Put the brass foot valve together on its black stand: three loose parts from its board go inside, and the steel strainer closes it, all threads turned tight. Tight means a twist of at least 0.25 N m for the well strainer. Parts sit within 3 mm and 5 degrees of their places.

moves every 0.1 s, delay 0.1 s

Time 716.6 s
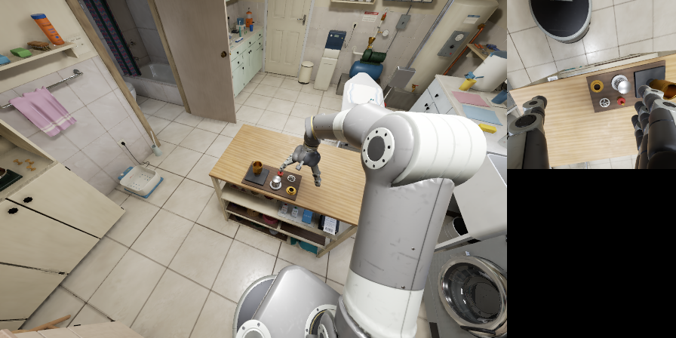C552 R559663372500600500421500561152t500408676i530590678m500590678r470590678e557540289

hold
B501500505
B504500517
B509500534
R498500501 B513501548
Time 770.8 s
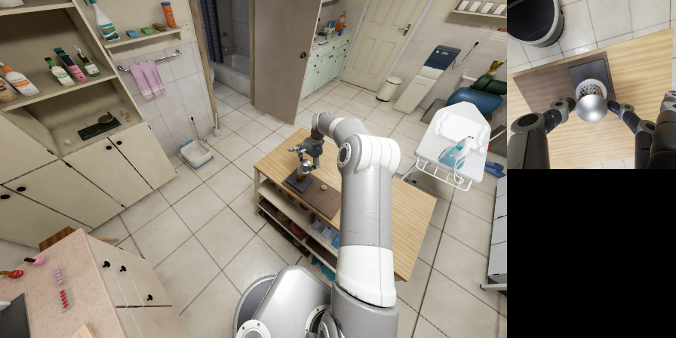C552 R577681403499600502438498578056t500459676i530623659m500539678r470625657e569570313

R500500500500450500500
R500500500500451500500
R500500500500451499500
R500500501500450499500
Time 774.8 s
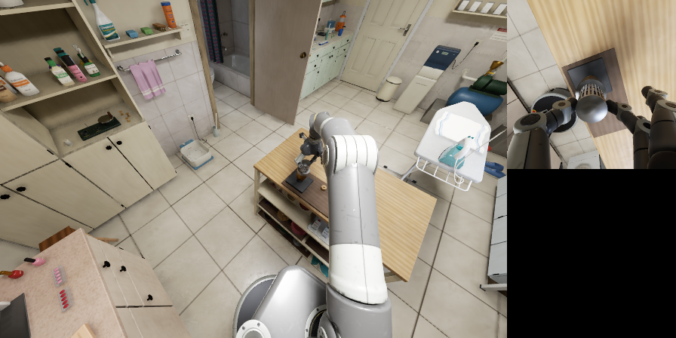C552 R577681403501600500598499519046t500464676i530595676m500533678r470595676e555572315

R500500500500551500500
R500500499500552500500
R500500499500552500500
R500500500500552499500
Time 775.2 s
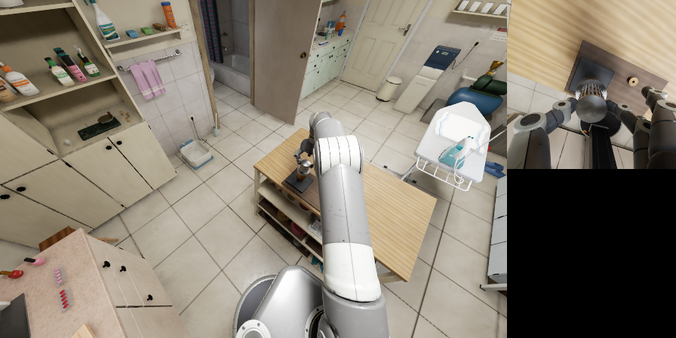C552 R577682403501600499581499442045t500464676i530595676m500533678r470595676e550574317

R500500500500552499500
R500500499500551500500
R500500499500551500500
R500500500500552500500e491506502
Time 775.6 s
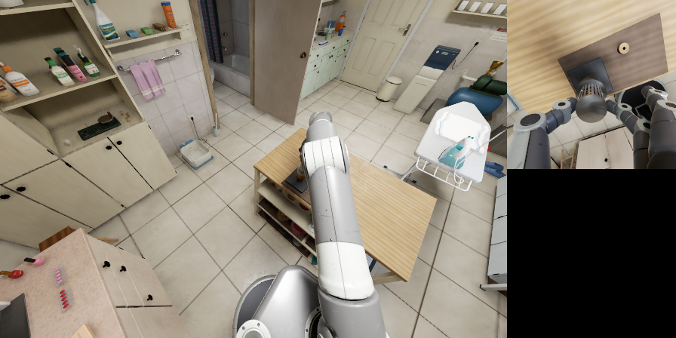C552 R577682403500600499514499401045t500464676i530595676m500533678r470595676e544577318

R500500500500552500500
R500500500500545500500
R500500500500533500500
R500500500500520500500e492506501
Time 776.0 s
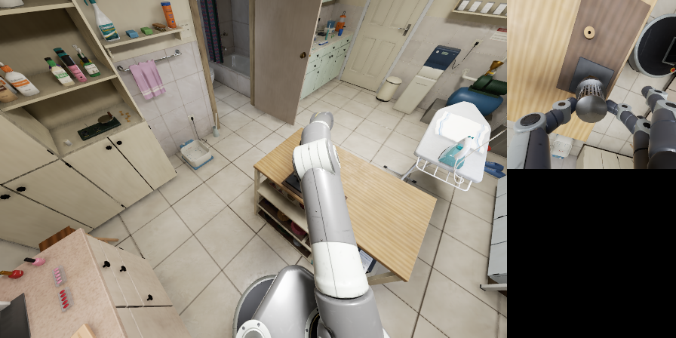C552 R577682403499600499445499417046t500464676i530595676m500533678r470595676e540580318

hold
hold
R500499500500500500500
hold
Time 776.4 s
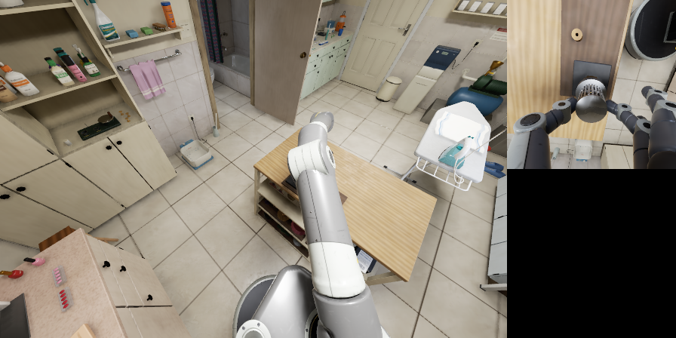C552 R577681403499600499435499424046t500464676i530595676m500533678r470595676e539581319

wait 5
R500499500500499500500t500507499m500490498
R500499500500498500500t500499500m500499500
R500499500500498500500t500499500m500501500
R500499500500496500500t500497500m500502500
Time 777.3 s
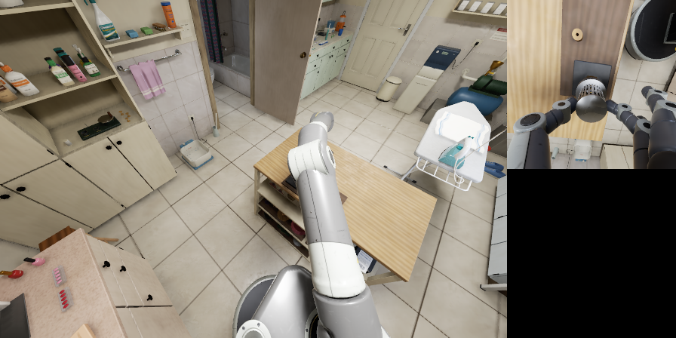C552 R577681403499600499437499423049t500463676i530595676m500535678r470595676e539580319

R500500500500486500500t500497500m500503500
R500500499500475500500
R500500499500462500500
R500500500500452500500i500514493r500514493
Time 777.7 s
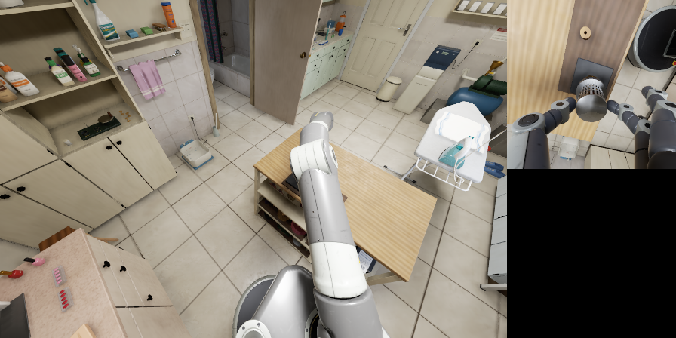C552 R577681403499600499461499408054t500460676i530595676m500537678r470595676e541579318

R500500500500449500500i500517491m500501500r500520489
R500500500500448500500i500516490r500520488
R500500500500448500500i500515489r500515489
R500499500500448500500i500513490r500510492
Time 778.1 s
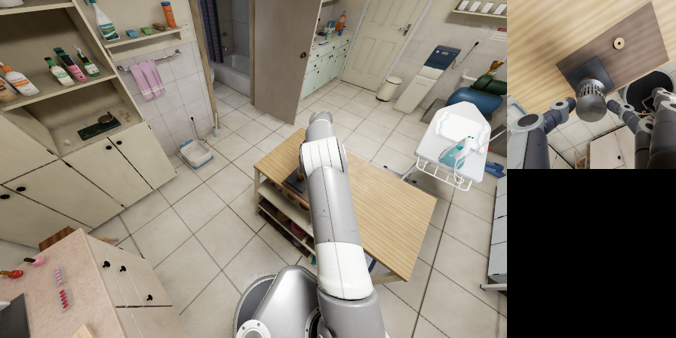C552 R577681403501600499539499408055t500460676i530612667m500538678r470615665e547576317

R500500500500448500500r500507494
R500500500500448500500i500505496
R500500500500448500500
R500499500500448500500r500501499
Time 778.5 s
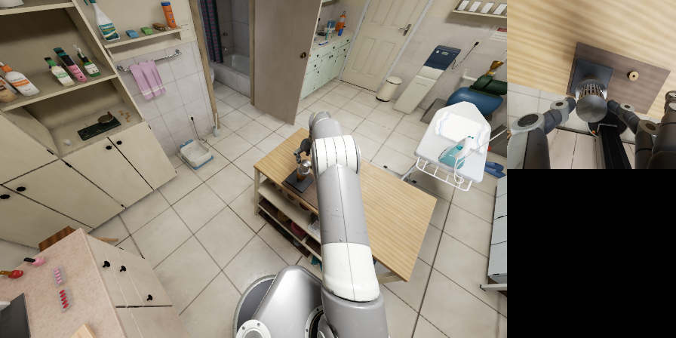C552 R577681403502600500594498466055t500460676i530624657m500538678r470624658e552573316

R500500499500448500500
R500500499500448500500
R500500499500449500500
R501499500500449500500
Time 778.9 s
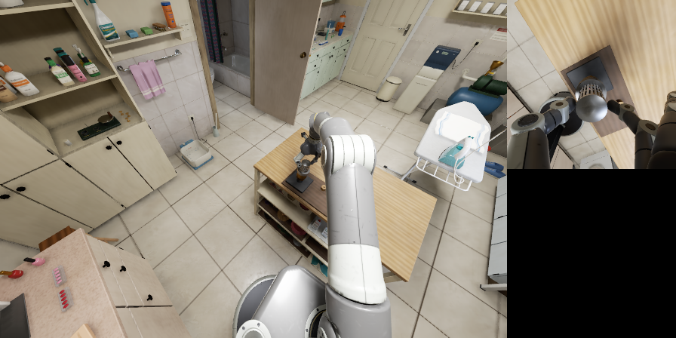C552 R577681403502600501589498545055t500460676i530625657m500538678r470624657e559570314

R501500500499448500500
R500500500499448500500
R500500500500448500500
R500500500500448501500
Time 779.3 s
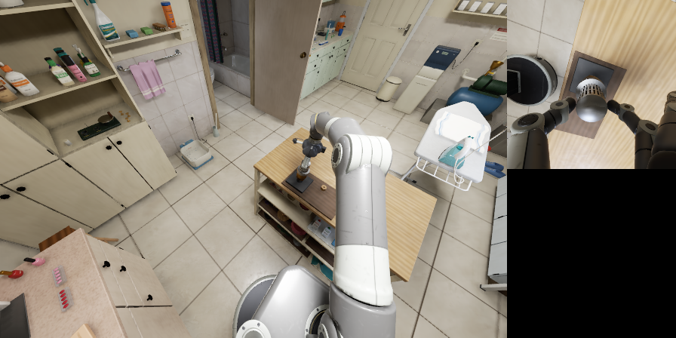C552 R577681403501600502528498596055t500460676i530625657m500538678r470624657e565570313

R500500500500449500500
R501500500500450500500
R500500500500451500500
R500500500500451500500
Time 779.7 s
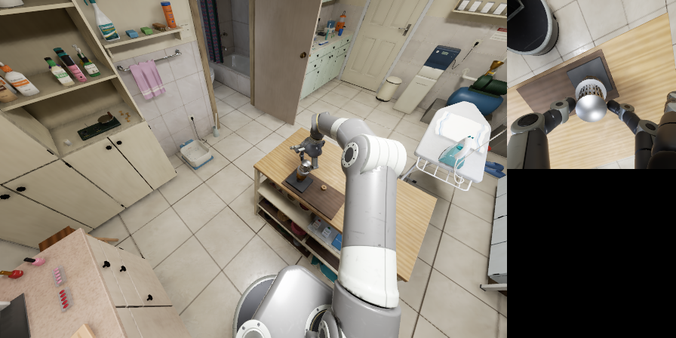C552 R577681403499600502443498582055t500460676i530625657m500538678r470624657e572571312

R500500500500451500500
R500500500500451500500
R501500500500451500500
R500500500500450500500
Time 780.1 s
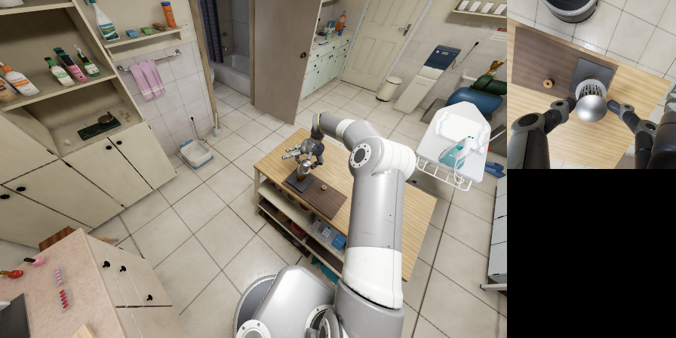C552 R577681403498600501404498528055t500460676i530625657m500538678r470624657e577573312

R500501500500450499500
R500500500500451499500
R500500500499450500500e514510500
R500501500499449500500e524516498
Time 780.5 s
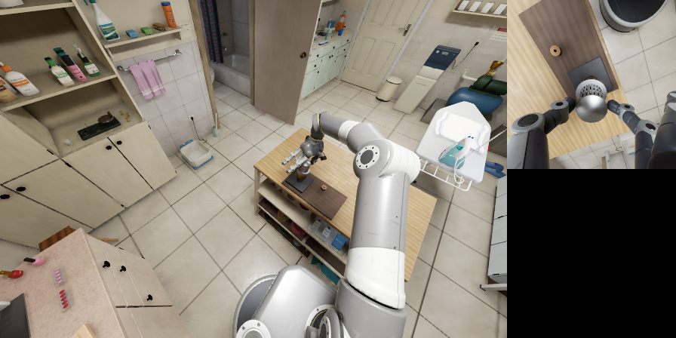C552 R577681403499600499412499453055t500460676i530625657m500538678r470624657e581576312

R501501500500456500500e523515498
R501500500500470500500
R499499500500483500500
hold
